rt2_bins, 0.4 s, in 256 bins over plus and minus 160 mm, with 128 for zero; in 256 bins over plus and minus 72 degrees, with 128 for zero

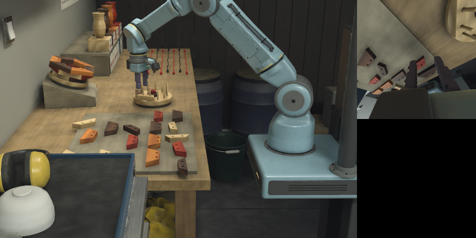R 570 -256 123, -1 0 -100, -52 -86 0, 34. Camera 429 1436 603, 0 -94 -34, -100 0 0

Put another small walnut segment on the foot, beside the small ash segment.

0 135 203 126 128 128 112 135
